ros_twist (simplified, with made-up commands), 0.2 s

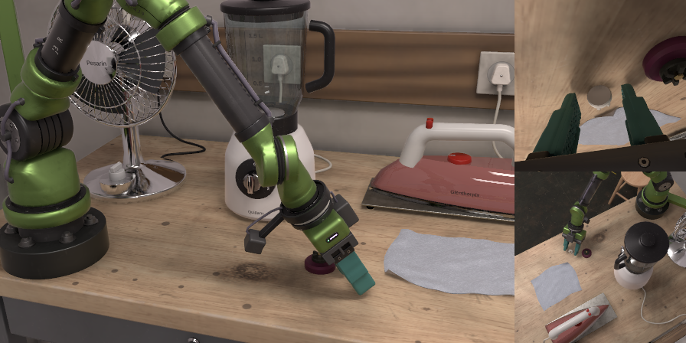R 411 -256 25, 51 0 -86, 0 100 0, 46. Camera 83 -937 496, 25 89 -38, 96 -28 -3

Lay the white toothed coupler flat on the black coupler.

twist: {linear: {x: 0.095, y: -0.013, z: 0.018}, angular: {x: 0.00, y: 0.00, z: 0.00}}
gripper: {position: 0.046}
